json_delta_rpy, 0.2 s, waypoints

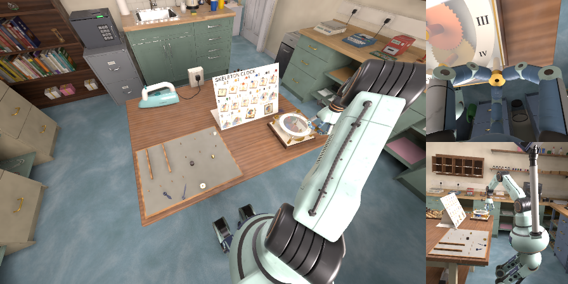R 268 -537 83, -1 0 -100, -71 -70 1, 19, tips 0 -18 132, 15 8 132, -16 9 132. Base. Head -24 55. Camera 41 181 679, 52 -23 -82, -41 -91 0

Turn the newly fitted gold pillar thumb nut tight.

{"arm": {"position": {"x": 0.0, "y": 0.0, "z": 1.1}, "rotation": {"roll": -0.4, "pitch": -0.2, "yaw": -28.7}, "grip": 0.03, "thumb": {"thumb_x": 0.0, "thumb_y": 4.4, "thumb_z": -2.3}, "index": {"index_x": -6.3, "index_y": -2.3, "index_z": -3.8}, "middle": {"middle_x": 5.8, "middle_y": -4.3, "middle_z": -4.0}}, "base": {"forward": 0.0, "left": 0.1, "turn_left": 0.0}, "head": {"pan": 0.1, "tilt": -0.1}}
